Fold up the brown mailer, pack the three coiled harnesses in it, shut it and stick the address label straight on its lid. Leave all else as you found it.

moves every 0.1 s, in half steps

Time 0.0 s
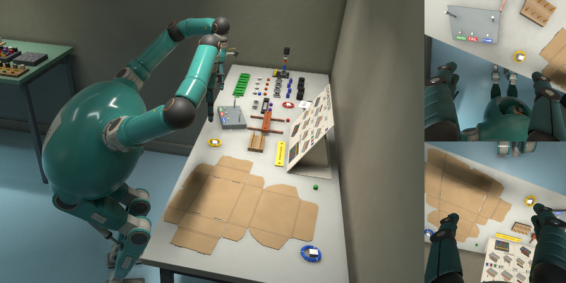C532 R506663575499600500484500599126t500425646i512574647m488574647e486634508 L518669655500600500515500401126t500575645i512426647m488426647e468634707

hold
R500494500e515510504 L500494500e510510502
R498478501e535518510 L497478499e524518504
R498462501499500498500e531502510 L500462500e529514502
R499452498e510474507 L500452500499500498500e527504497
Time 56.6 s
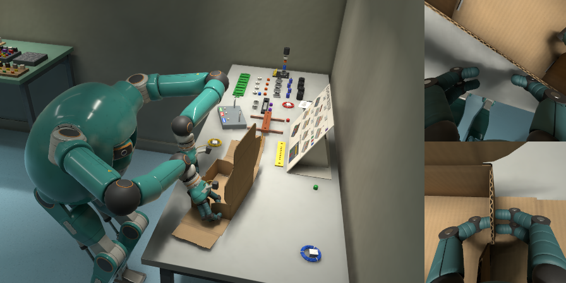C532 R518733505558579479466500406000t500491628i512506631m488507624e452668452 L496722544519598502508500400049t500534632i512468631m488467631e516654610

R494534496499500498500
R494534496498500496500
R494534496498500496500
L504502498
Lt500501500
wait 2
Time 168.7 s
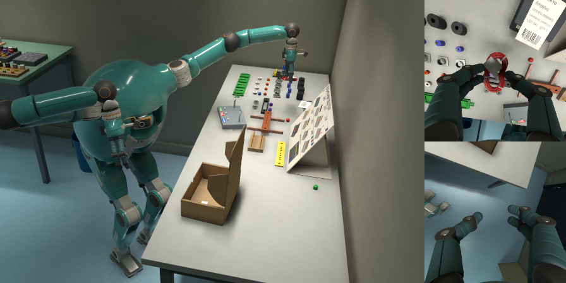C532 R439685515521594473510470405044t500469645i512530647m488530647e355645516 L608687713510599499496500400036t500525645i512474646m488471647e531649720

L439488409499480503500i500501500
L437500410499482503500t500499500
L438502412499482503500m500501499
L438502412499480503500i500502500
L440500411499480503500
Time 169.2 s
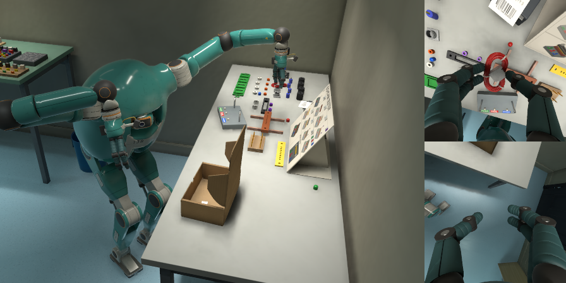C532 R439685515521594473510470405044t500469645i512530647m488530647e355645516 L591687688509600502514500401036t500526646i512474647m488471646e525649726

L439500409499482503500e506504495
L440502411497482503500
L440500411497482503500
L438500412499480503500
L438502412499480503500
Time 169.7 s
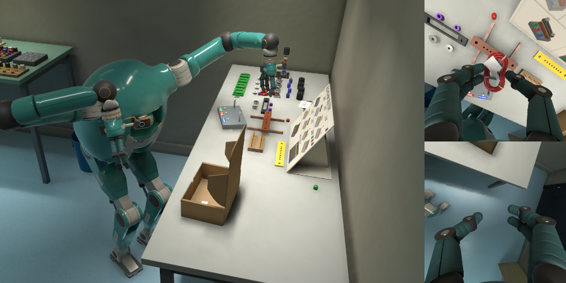C532 R439685515521594473510470405044t500469645i512530647m488530647e355645516 L576687667507600502529500404036t500526646i512474647m488471646e528649723

L440500411499480503500
L440500411499480503500
L438500412499482503500
L439500414499482503500
L441500413499480503500
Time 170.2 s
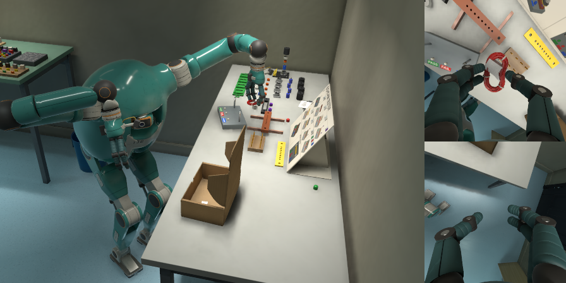C532 R439685515521594473510470405044t500469645i512530647m488530647e355645516 L559687643505600503545501411036t500526646i512474647m488471646e537646711

L440500411499480503500e532482435
L440500411499482503500
L439498414499482503500
L439502414499480503500
L440500411499480503500e518480415
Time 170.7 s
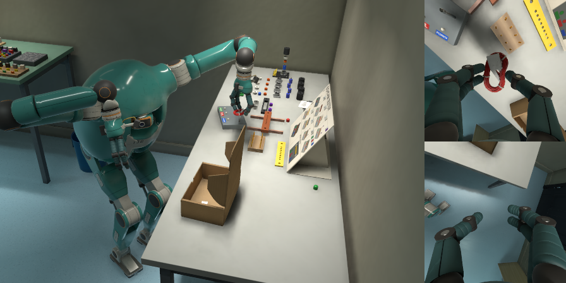C532 R439685515521594473510470405044t500469645i512530647m488530647e355645516 L540687617502600504562502421036t500526646i512474647m488471646e545642691

L440500411499480503500e511478409
L438500412498482501500e506480407
L438500412499482503500e501484405
L438498412497480503500
L440500411499480503500
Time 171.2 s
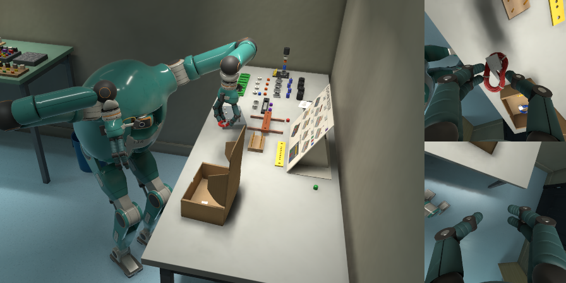C532 R439685515521594473510470405044t500469645i512530647m488530647e355645516 L523687593499600504575503434036t500526646i512474647m488471646e546637665

L438500412498482501500
L438500412499482503500
L440500411499482503500e468488409
L442502412499482503500
L450506409498480501500
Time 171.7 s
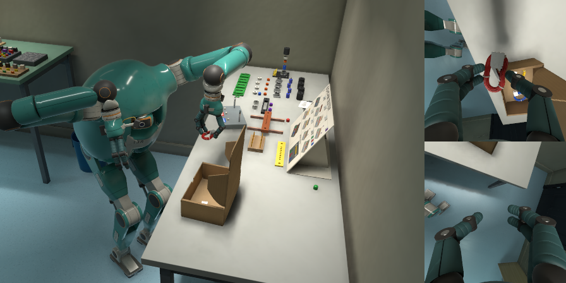C532 R439685515521594473510470405044t500469645i512530647m488530647e355645516 L507687569496600504585505448036t500526646i512474647m488471646e539634638

L459512404498480501500
L474520400499480503500
L487528398499480503500
L498532400499480503500
L506532403498482501500
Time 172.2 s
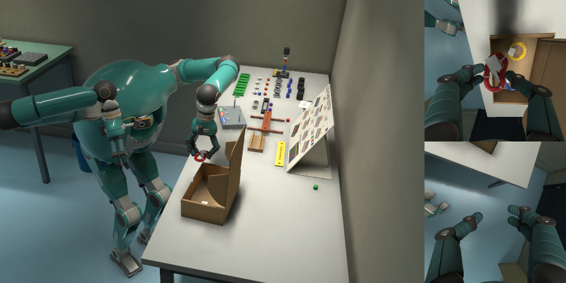C532 R439685515521594473510470405044t500469645i512530647m488530647e355645516 L502694542494600503593507465036t500526646i512474647m488471646e525639615

L508530417498486501500
L508524435498488501500
L506512464
L502504490
hold
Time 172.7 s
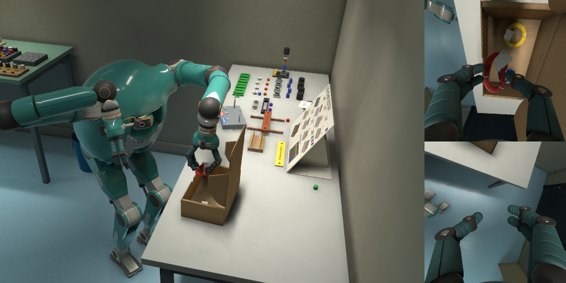C532 R439685515521594473510470405044t500469645i512530647m488530647e355645516 L503698530493600502595507471036t500526646i512474647m488471646e514646603

hold
hold
hold
hold
hold
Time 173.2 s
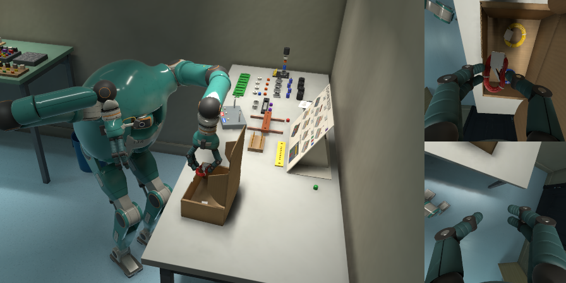C532 R439685515521594473510470405044t500469645i512530647m488530647e355645516 L503698530493600502595507471036t500526646i512474647m488471646e514646604

hold
hold
hold
L515514495
L531528490
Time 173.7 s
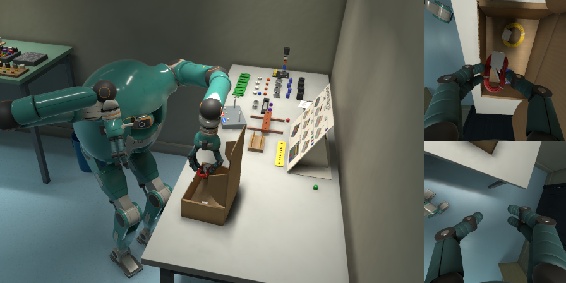C532 R439685515521594473510470405044t500469645i512530647m488530647e355645516 L505700530493600502595507471036t500526646i512474647m488471646e514646603

L539546489
L542556490
L530560493499500498500
L512560497
L499560498
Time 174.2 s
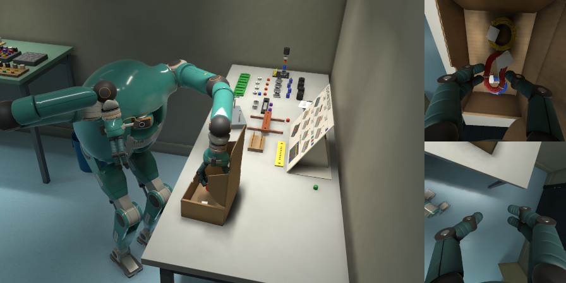C532 R439685515521594473510470405044t500469645i512530647m488530647e355645516 L512715528494600502595506471036t500526646i512474647m488471646e516655602

L498558501
L496548502
L496538502
L496528500
L496522500
